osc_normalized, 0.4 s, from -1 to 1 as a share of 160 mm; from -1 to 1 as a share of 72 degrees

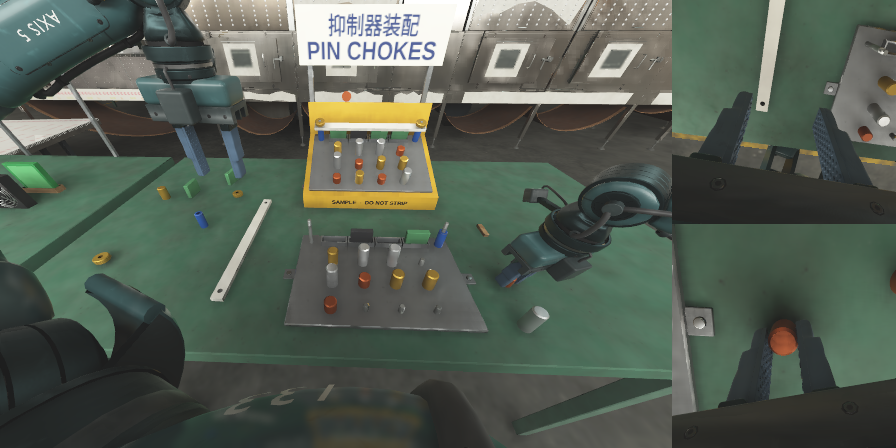R 472 -170 869, 13 10 -99, 59 -81 0, 21. L 339 328 1058, 0 1 -100, 29 -96 -1, 51. Base. Head 23 40. Camera 108 33 1218, 71 30 -64, 39 -92 0

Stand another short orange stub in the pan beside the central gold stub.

[-0.187, 0.240, 0.225, 0.002, -0.004, 0.040, 1.00, 0.000, 0.000, 0.000, 0.000, 0.000, 0.000, 0.08, 0.000, 0.000, 0.000, 0.000, 0.000]
